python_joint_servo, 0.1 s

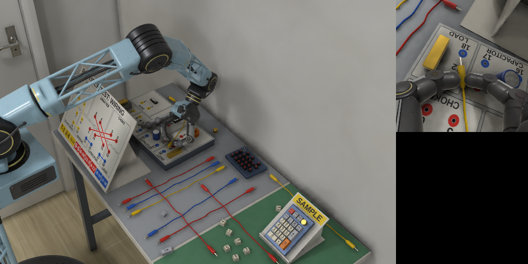R joints 16 70 27 76 -28 87 -92, 659 -34 43, -69 -11 -71, -31 94 15, 5, tips 0 -15 158, 30 122 160, 0 13 160, -30 125 157. Torso joints 580. Base. Camera -204 -1207 1358, 49 58 -65, 76 -64 1
arm.servo_j([0.282, 1.222, 0.471, 1.327, -0.495, 1.511, -1.613])
arm.gripper.move(0.005)
arm.move_thumb(0.000, -0.015, 0.158)
arm.move_index(0.030, 0.122, 0.160)
arm.move_middle(0.000, 0.013, 0.160)
arm.move_ring(-0.030, 0.125, 0.157)
torso.move(0.580)
base.move(0.000, 0.000, 0.000)

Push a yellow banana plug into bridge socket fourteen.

arm.servo_j([0.282, 1.225, 0.472, 1.327, -0.493, 1.512, -1.617])
arm.gripper.move(0.000)
arm.move_thumb(0.000, -0.006, 0.152)
arm.move_index(0.030, 0.121, 0.160)
arm.move_middle(0.000, -0.003, 0.150)
arm.move_ring(-0.030, 0.120, 0.161)
